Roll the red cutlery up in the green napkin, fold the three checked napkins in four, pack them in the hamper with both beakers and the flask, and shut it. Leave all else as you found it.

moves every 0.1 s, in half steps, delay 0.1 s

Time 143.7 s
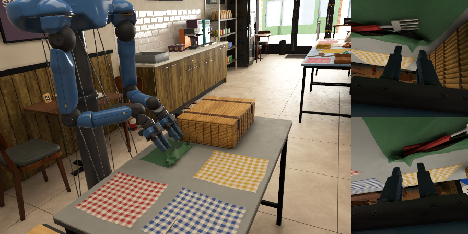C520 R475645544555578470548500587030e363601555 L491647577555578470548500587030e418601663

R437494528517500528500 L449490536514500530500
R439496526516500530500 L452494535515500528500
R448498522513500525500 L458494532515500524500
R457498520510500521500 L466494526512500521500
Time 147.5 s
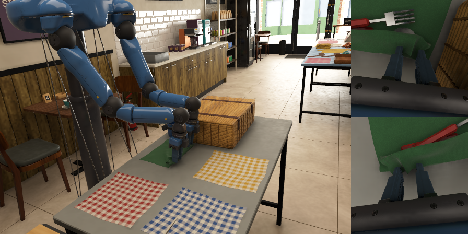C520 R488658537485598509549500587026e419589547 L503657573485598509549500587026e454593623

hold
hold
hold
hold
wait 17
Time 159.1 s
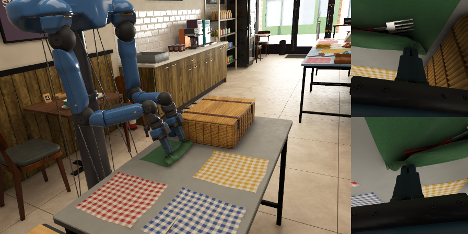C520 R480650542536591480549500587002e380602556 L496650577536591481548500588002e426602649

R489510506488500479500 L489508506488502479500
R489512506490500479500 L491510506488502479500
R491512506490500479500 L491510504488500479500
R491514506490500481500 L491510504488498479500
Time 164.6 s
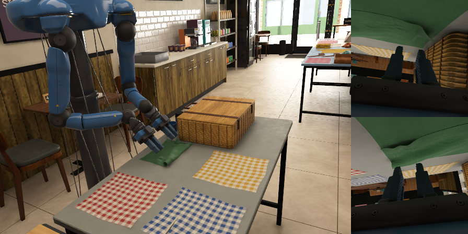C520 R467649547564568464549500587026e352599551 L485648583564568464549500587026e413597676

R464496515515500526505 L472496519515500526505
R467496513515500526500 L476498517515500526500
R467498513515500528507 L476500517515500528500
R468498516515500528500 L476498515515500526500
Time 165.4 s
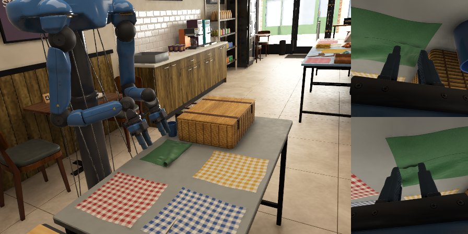C520 R452647554534592481549500587033e353600553 L474647591534592481549500587034e413599671

R489498504504500509500 L493498505505500507500
hold
L500500502500500502500
hold
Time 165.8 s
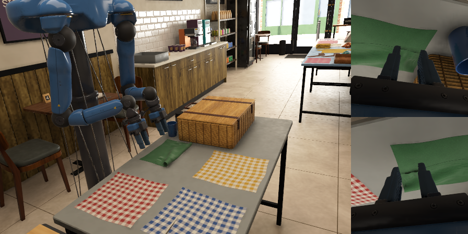C520 R449646555527595485549500587033e355600553 L472647593528595485549499587034e414599669

hold
R500510500 L502510502500500498500
R498524498498500498500 L505522507
R498534498 L506534511498500498500
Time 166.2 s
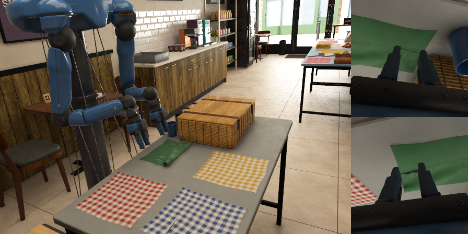C520 R449647555527595485549500587033e355600553 L472647593527595485549500587034e413599669

R498540498498500498500 L508540512497500495500
R498538498499500496500 L506538509
R498532498 L504532509498500498497
R498524498 L503524505498500498497
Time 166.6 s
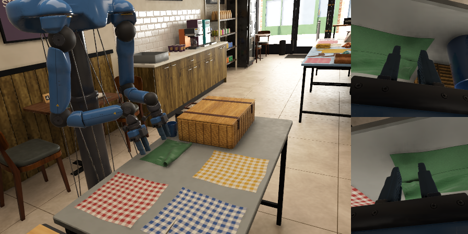C520 R449656554529594484549500587033e353600553 L474656595529594484549500587034e411599671

R500516498 L502518500500500500500
R500512500 L500512500
R500510500 L500510500
R500506500 L500506500
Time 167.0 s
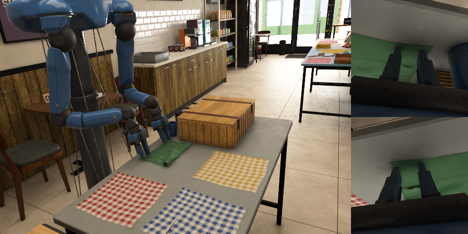C520 R449660554530594484549499587033e352599553 L474660596530594484549500587031e411598671

hold
hold
hold
hold
R500504500500500500500
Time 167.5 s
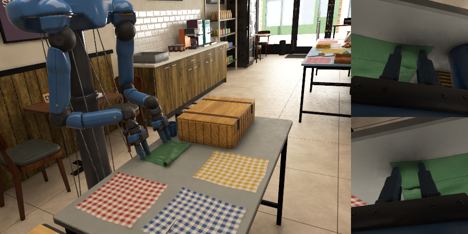C520 R449660554530594484549500587033e352599553 L474660596530594483549500587031e411598671

R500504502500500500493 L498504500500500500495
R501504504 L497504497
R503504505500500500490 L497504495500500500490
R503504505500500500493 L497504493
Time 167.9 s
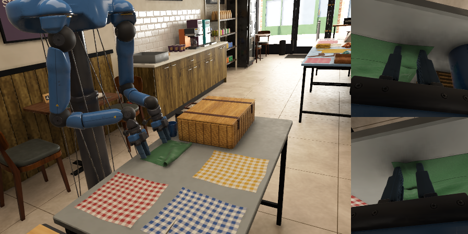C520 R449660555530594483549500587023e353600553 L474660595530594483549500587030e411598671

R503504507500500500490 L497504493502500500490
R505504507 L497504495
R505504507502500502493 L497504493500500500493
R506504509502500502493 L494504491500500502493
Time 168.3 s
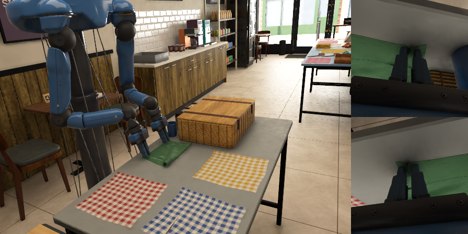C520 R450660556530594483549500587003e354600553 L473660594531594484549500587004e412599671

R504504509500500500495 L495506493
L497504495
R500504502 L498504500500500500500
hold
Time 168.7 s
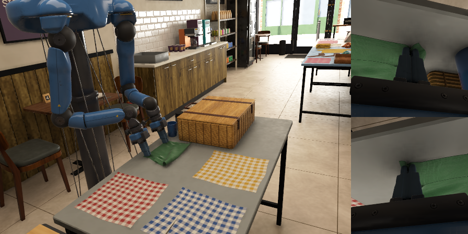C520 R451660557530594483549500587002e355600552 L472660592530594483549500587004e413599670

hold
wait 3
R502494500 L502496498
R502484498 L505486497
R507476495 L507478495
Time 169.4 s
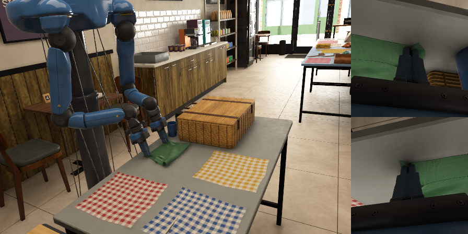C520 R451659557530594483549500587002e355600552 L472660592530594483549500587003e413599670

R509474496 L507474495500500500495
R511474494 L509476496
R512474492 L511476494
R512476492 L512478492
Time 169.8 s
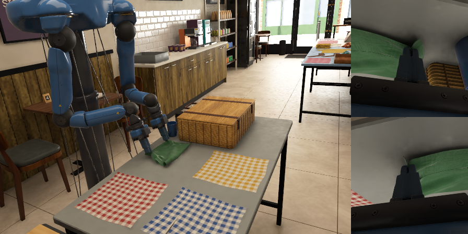C520 R453654556530594484549500587002e356600553 L474655591530594483549500587003e414599669

R511478494 L512478492
R514476493 L514478493
R514476493 L514478493
R514478493 L514480493
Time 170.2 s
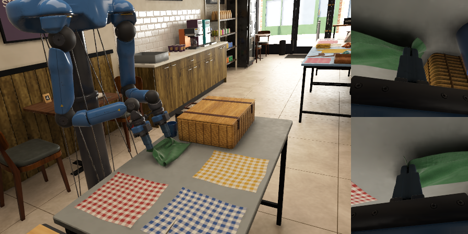C520 R456649555530594484549500587002e359601554 L477650590530594483549500587002e415600666

R514478491 L514480493
R516478491 L514478491
R516478491 L514478493
R514478493 L514480493
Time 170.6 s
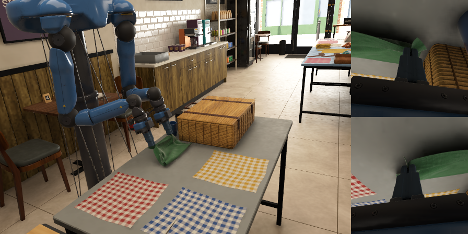C520 R459644552530594484549500587002e364601555 L480645588530594484549500587002e417601662

R514478493 L514480493
R516478491 L514480493
R514478491 L514480491
R516478491 L514480491
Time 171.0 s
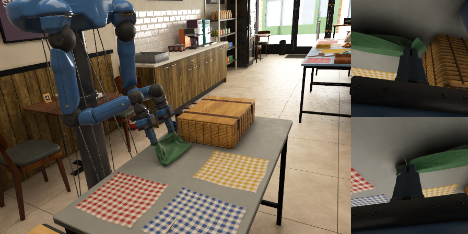C520 R462639551530594484549500587002e367602555 L483641586530594483549500587002e419601659

R516480491 L516480491
R518480492 L518480492
R519480490 L516482491
R519482490 L517484489
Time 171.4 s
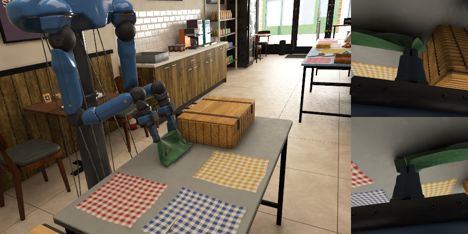C520 R466635549530594484549500587002e372602556 L487636584530594484549500587002e422602655

R519484490 L517484489
R516486491 L516484491
R514486493 L514486493
R507490495
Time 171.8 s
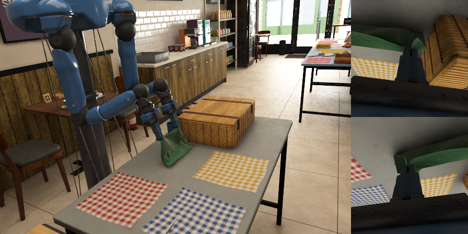C520 R470631547530594484549500587002e377602556 L490633582530594484549500587002e425602651

hold
hold
R500500500
R500500500
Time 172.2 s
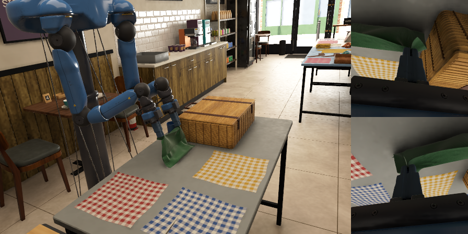C520 R471630546530594483549500587002e378602556 L491632582530594484549500587002e425602650

hold
hold
hold
hold
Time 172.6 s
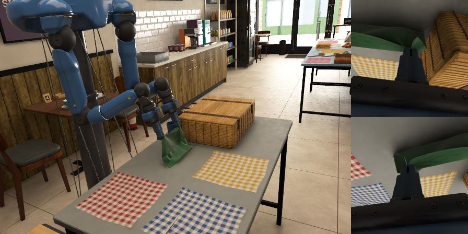C520 R471630546530594483549500587002e378602556 L491632582530594484549500587002e425602650

hold
R507496495502500502500 L507494497502500502500
R514492491503500505500 L511490494503500505500
R521490488503500507500 L516490491503500507500
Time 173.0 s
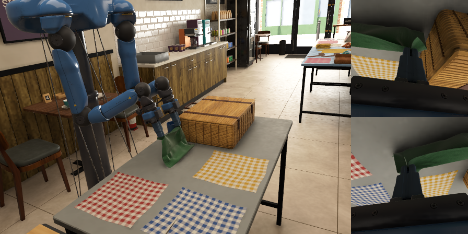C520 R472629545529595485549500587002e381602556 L492631581528595485549500587002e427602648

R523492488503500507500 L519492490505500507500
R523496488503500507500 L519496490505500507500
R521500486503500505500 L519498490503500505500
R521500486503500503500 L519500490501500504500
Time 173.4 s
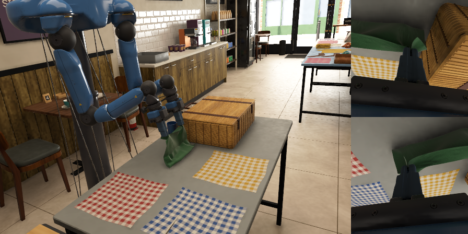C520 R477628543524596486549500587002e387601555 L496630579524596487549500587002e431602643

R521500488501500504500 L519502488501500504500
R523500488501500504500 L521502488503500505500
R525502487501500504500 L521502490
R523502487503500505500 L519504490501500504500
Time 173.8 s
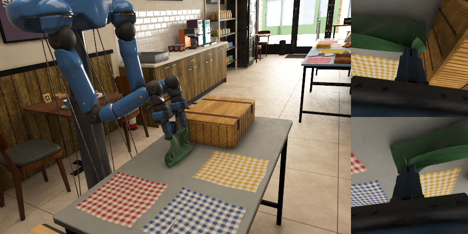C520 R482629540521597488549500587002e394600554 L501631577521597489549500587002e436601638

R523502487 L519504490503500505500
R521504488503500505500 L519506490503500505500
R521506488503500507500 L519506490503500505500
R521508488503500505500 L519506490503500507500
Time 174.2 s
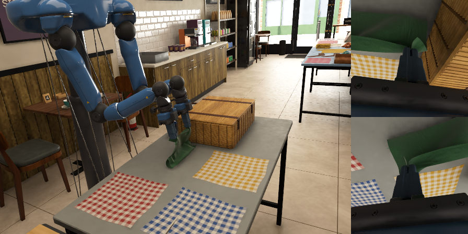C520 R487630537517598490549500587002e401598552 L505632574517598491549500587002e441599634

R521510488503500505500 L518508492503500507500
R523510488503500507500 L518508492503500505500
R521510488505500507500 L516510491503500505500
R519510490505500507500 L517510489505500507500
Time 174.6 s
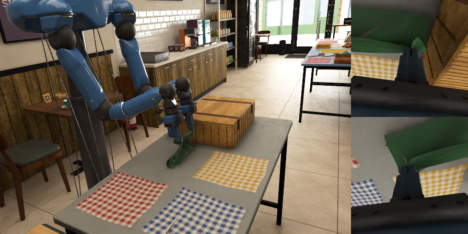C520 R492632534513599493549500587002e408595551 L509634572513599493549500587002e446597630

R519512490503500507500 L516512491504500509500
R519514490505500507500 L516512491505500507500
R516516491505500507500 L514512491503500507500
R516514491503500507500 L512512492503500507500
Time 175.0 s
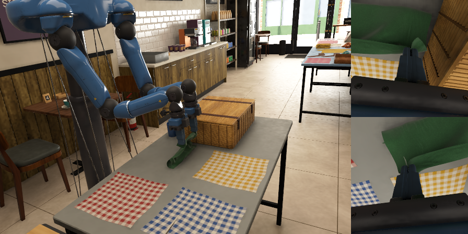C520 R496635532507600497549500587002e414592548 L512637570507600497549499587002e451595626

R514510493503500507500 L511508494503500505500
R507504495 L507504497502500502500
hold
hold
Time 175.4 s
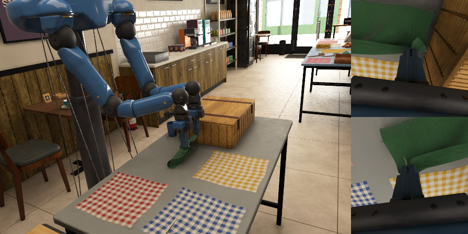C520 R499637530503600498549500587002e419589547 L515638569503600498548500587002e454593623

hold
hold
hold
hold
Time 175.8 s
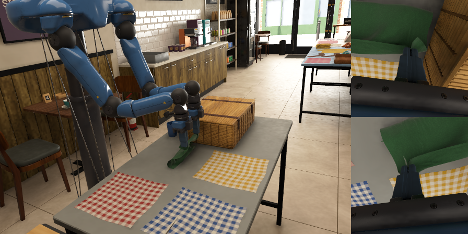C520 R498637530503600498549500587002e419589547 L514638569503600498548500587002e454593623

R504508499502500502500 L502508498502500502500
R509516496503500505500 L507516495503500505500
R512520492505500507500 L511518494505500507500
R514522493505500507500 L514520493503500507500
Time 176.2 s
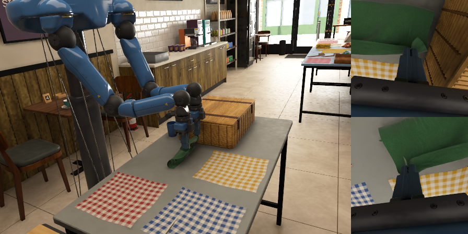C520 R500640530500600500549500587002e422587546 L516641568500600501548499587002e457591621

R514524493503500505500 L512522492503500507500
R511522494503500505500 L509520494503500507500
R509522494503500505500 L509520496503500507500
R507522495503500505500 L507522497503500505500
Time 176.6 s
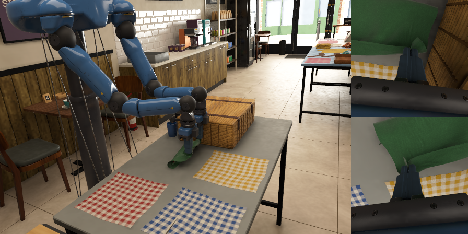C520 R503645528496600503549500587002e426584544 L518646567495600503548500587002e460589619

R507524495501500504500 L507524497505500505500
R507526497501500504500 L505524497503500507500
R505526497503500505500 L505524497503500507500
R502524498 L502524498
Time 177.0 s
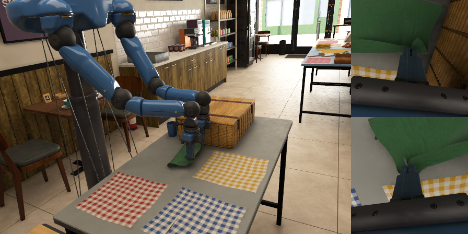C520 R504651527492600505549500587002e431580543 L519651566490599505548500587002e465586616

R502524500502500502500 L502524498502500502500
R500526502 L498524502
R498524502 L498522502
R498520502500500500500 L500520500500500500500
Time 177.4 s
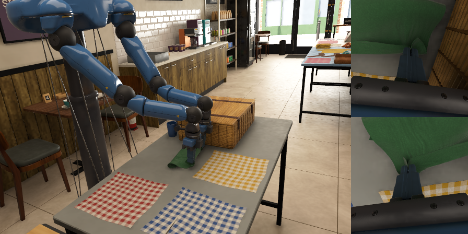C520 R504657527490599506549500587002e435576541 L520657566488599507548500587002e467583614

hold
R500502500
hold
hold
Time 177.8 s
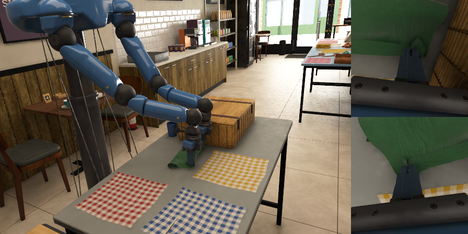C520 R504659528490599506549500587002e436575541 L520659566488599507548500587002e468583613

hold
R500500500500500502526 L500502500500500500526
hold
hold
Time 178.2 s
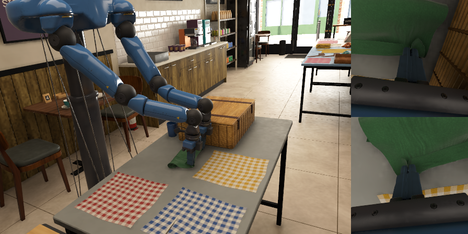C520 R504659528489599506549500587002e437575541 L520659566488599507548500587002e468583613

hold
hold
hold
hold
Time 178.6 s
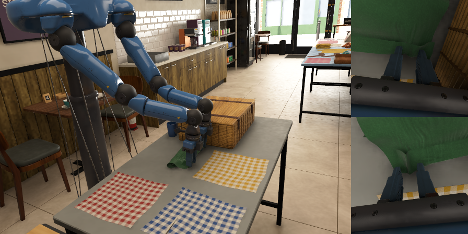C520 R504659527489599506549500587028e437575541 L520659566488599507548500587028e468583613

hold
hold
R500488500 L498488500
R498474500 L498474500
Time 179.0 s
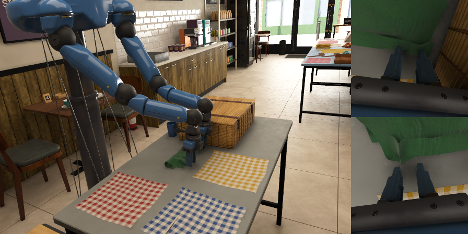C520 R504658527489599506549500587028e437575541 L520659566488599507548500587028e468583613

R495460503500500498500 L496462501
R491452506 L489454502
R472458515497500493500 L476458509497500495500
R456466525494500489500 L461466518494500489500
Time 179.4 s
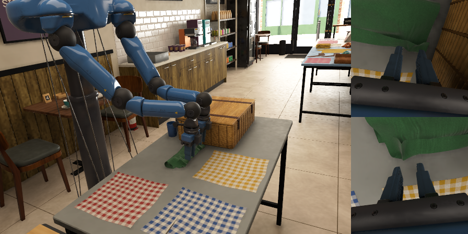C520 R503649528491599505549500587028e432579542 L518650566489599506548500587028e466585615

R442474535491500486500 L445472529491500484500
R430478540489500483500 L431478535490500479500
R423482543490500481500 L425482537488500479500
R426484542490500479500 L427484536488500479500
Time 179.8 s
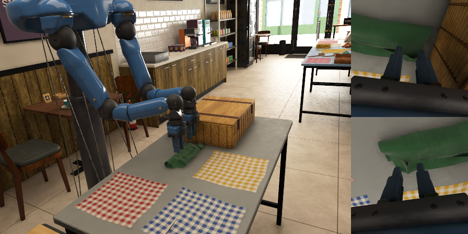C520 R489644536503600498549500587028e412593549 L505644573502600499548500587028e450595627

R435488535490500481500 L438486532490500481500
R447490530491500486500 L450490526491500484500
R461492522494500491500 L463492519494500489500
R474494515497500493500 L475494511497500493500
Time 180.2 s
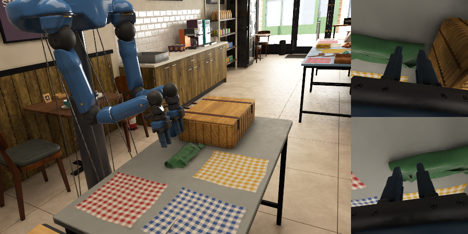C520 R476641544516598491549500587028e390600554 L492641579516598491548500588028e433601642

R486498507 L486498507498500498500
hold
L500500500
hold
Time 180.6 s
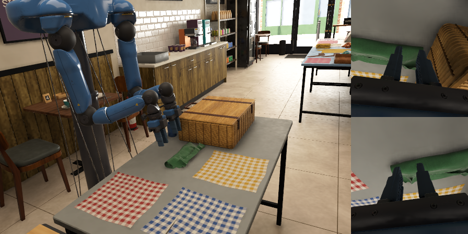C520 R473640545518598490549499587028e385601555 L490641580518598490548500587028e429602646

hold
L500500498500504500500
R497500497498498500500 L501502496500508500503
R495500495 L500502492502512500500
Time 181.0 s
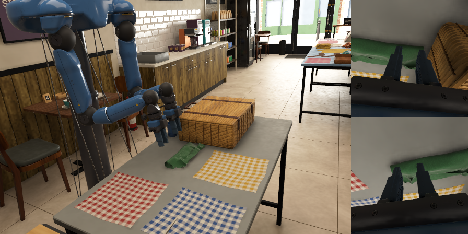C520 R473640545518598490548500588028e385601555 L490641580518598490550500586028e429602645

R495500493500498500500 L501502488504518501506
R496500491500496500500 L501504484504526501500
R494502489500496498500 L502506482504530501503
R490502488500496498500 L502504482504532501500
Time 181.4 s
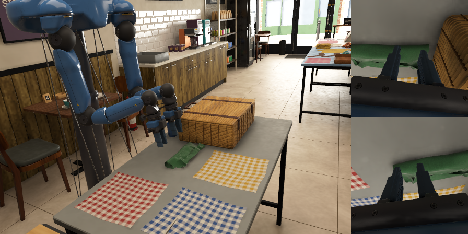C520 R472641543519598490546500589028e384601555 L490642577516598490564498577037e431602644

R489500485500494500500 L502504482504532501503
R489500483500492500500 L502504480504532501500
R489502483498492500500 L502506480506532501503
R488502481498494498500 L502506482506532501500
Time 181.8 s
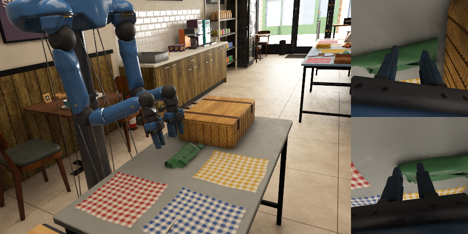C520 R470641540520598491542500591028e381602555 L491643573512599490581496559043e434601640

R486502479500492498500 L502504482503532503503
R485502476500490500500 L502504482503532503500
R483502476498490500500 L504504482504530501503
R483502474498490498500 L502506482504530501500
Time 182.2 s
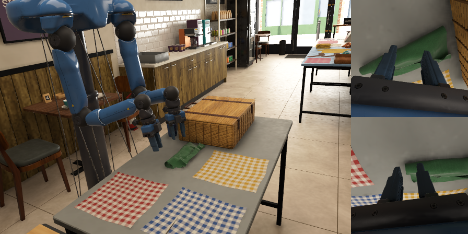C520 R467641535521597492536500593028e378602555 L491644569508599490593496537049e437600636

R483502474500490498500 L502504482504532501503
R483502476500492498500 L502504482506532501500
R485500476498492500500 L502504482506532501503
R485500476498490500500 L502504482504532501500
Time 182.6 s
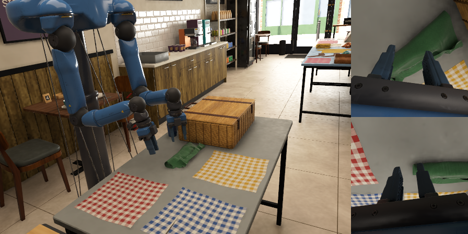C520 R463642529523597494529499596028e375602555 L492645565505600493599496514055e440599632

R484502478500490498500 L502504482504532501503
R486502481500492498500 L504504482504532501500
R488502481498494500500 L504506482504532501503
R489502483498494500500 L502506482504532501500
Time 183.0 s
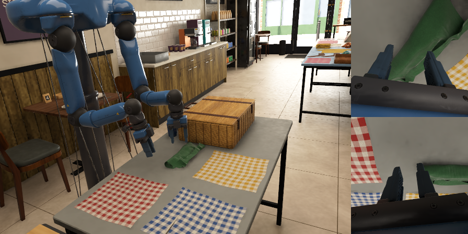C520 R460642525525597495522499598028e373602556 L493646561503600495599496488061e442597628

R491502486500494500500 L502504482505532503503
R493500486500496500500 L504504482505530503500
R494500489500496500503 L504506482504530501500
R494500491 L503512484502528500500
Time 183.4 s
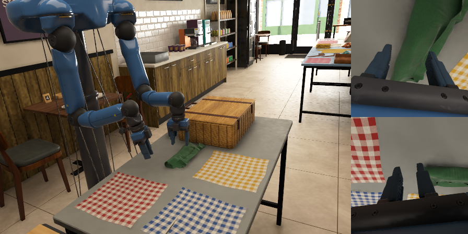C520 R458643521525597496518500598028e372602556 L493648557500600498594499465064e446595623

R493500492498498500500 L501522488502522500500
R495500495 L500526492502514500500
R497500497500498500500 L500524498502506500503
R498500498 L502516500
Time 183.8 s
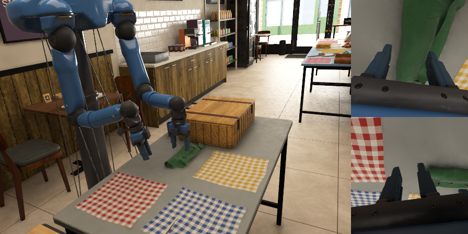C520 R457643520525597496517500599031e371602557 L493653554500600500587500451064e447594619

hold
hold
hold
hold
L498506500
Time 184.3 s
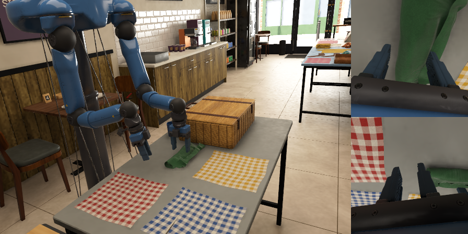C520 R457643520525597496516500599031e372602557 L494654554500600500587500451067e447594619

L498514500
L500516500
L500514500
L500516502
